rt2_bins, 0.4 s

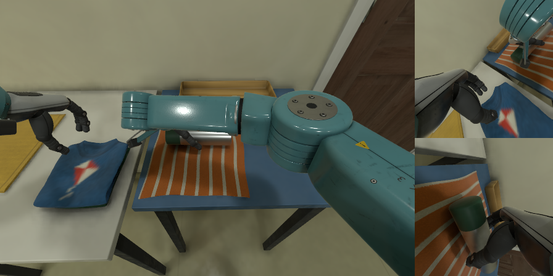R 594 34 36, 0 -58 -82, 100 1 0, 78, tips 15 0 125, 21 93 126, 4 93 125. L 485 301 133, 0 0 -100, -99 13 0, 49, tips 15 -15 124, 21 -79 125, 4 -79 125. Base. Head 1 48. Camera 229 1 423, 67 1 -74, 2 -100 0

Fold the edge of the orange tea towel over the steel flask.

0 126 127 141 140 128 128 45 128 128 128 128 128 128 128 128 128 128 125 126 128 128 128 124 128 128 128 128 128 128 128 128 128 128 128 128 128 128
